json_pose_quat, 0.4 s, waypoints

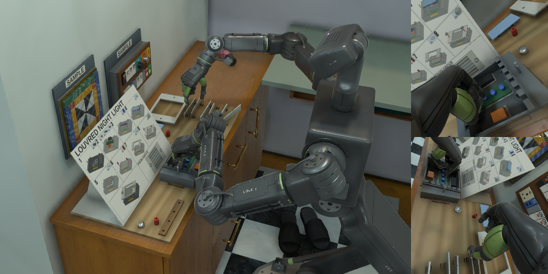R 548 -299 142, -1 1 -100, 55 83 0, 36, tips 15 11 124, 15 82 126, 6 43 74, -10 40 66, -22 39 59. L 502 -44 52, 1 -1 -100, -100 5 -1, 0, tips 21 -44 80, 17 -49 125, 6 -44 74, -10 -40 66, -23 -39 60. Base. Camera 60 1225 1181, 22 -76 -61, -96 -29 2
{"right": {"position": [0.548, -0.299, 0.142], "rotation": [0.004, -0.288, -0.958, -0.003], "gripper": 0.036, "thumb": [0.015, 0.011, 0.124], "index": [0.015, 0.082, 0.126], "middle": [0.006, 0.043, 0.074], "ring": [-0.010, 0.040, 0.066], "little": [-0.022, 0.039, 0.059]}, "left": {"position": [0.502, -0.044, 0.052], "rotation": [0.002, -0.688, 0.725, -0.006], "gripper": 0.000, "thumb": [0.021, -0.044, 0.080], "index": [0.017, -0.049, 0.125], "middle": [0.006, -0.044, 0.074], "ring": [-0.010, -0.040, 0.066], "little": [-0.023, -0.039, 0.060]}, "base": [0.000, 0.000, 0.000]}

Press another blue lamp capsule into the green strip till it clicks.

{"right": {"position": [0.548, -0.299, 0.143], "thumb": [0.015, 0.012, 0.124], "ring": [-0.010, 0.040, 0.065], "little": [-0.021, 0.039, 0.059]}, "left": {"position": [0.502, -0.040, 0.062], "rotation": [0.001, -0.688, 0.725, -0.001], "thumb": [0.022, -0.045, 0.080], "index": [0.017, -0.047, 0.124], "middle": [0.006, -0.043, 0.075]}}
